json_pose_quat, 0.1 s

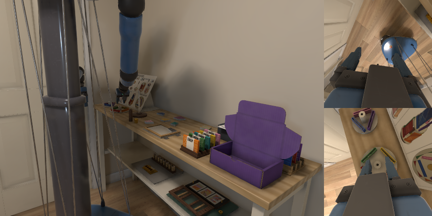R 579 187 915, 40 46 -79, 76 -65 0, 42. L 342 360 922, 0 0 -100, -10 -99 0, 94. Base. Camera -772 -723 1253, 90 38 -23, 39 -92 2
{"right": {"position": [0.579, 0.187, 0.915], "rotation": [0.134, -0.860, -0.397, -0.292], "gripper": 0.042}, "left": {"position": [0.342, 0.360, 0.922], "rotation": [0.001, -0.999, 0.050, -0.001], "gripper": 0.094}, "base": [0.000, 0.000, 0.000]}

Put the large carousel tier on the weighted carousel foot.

{"right": {"position": [0.576, 0.192, 0.904], "rotation": [0.144, -0.851, -0.406, -0.300]}, "left": {"position": [0.343, 0.360, 0.922]}}
